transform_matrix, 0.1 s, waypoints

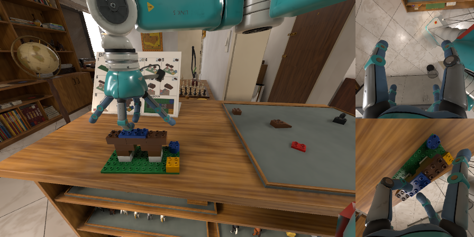R 428 -119 937, 0 1 -100, -80 59 0, 15, tips 0 -15 111, 93 0 111, 0 14 111, -96 0 109. L 305 326 1307, -1 0 -100, 0 -100 0, 126, tips 0 73 123, 73 0 123, 0 -73 123, -73 0 123. Base. Head -35 28. Camera 151 -53 1093, 72 -51 -46, -58 -82 0
right matrix: -0.595 -0.804 0.004 0.428 -0.804 0.595 0.008 -0.119 -0.009 0.002 -1.000 0.937; gripper: 0.015; thumb: 0.000 -0.015 0.111; index: 0.093 0.000 0.111; middle: 0.000 0.014 0.111; ring: -0.096 0.000 0.109
left matrix: 1.000 -0.001 -0.005 0.305 -0.001 -1.000 -0.003 0.326 -0.005 0.003 -1.000 1.307; gripper: 0.126; thumb: 0.000 0.073 0.123; index: 0.073 0.000 0.123; middle: 0.000 -0.073 0.123; ring: -0.073 0.000 0.123
base: 0.000 0.000 0.000
head: -0.615 0.480

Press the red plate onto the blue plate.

right matrix: -0.595 -0.804 0.004 0.428 -0.804 0.595 0.008 -0.120 -0.009 0.002 -1.000 0.943; gripper: 0.037; thumb: 0.000 -0.027 0.112; index: 0.095 0.000 0.109; middle: 0.000 0.027 0.111
left matrix: 1.000 0.000 -0.001 0.305 0.000 -1.000 0.000 0.327 -0.001 0.000 -1.000 1.307
head: -0.599 0.482
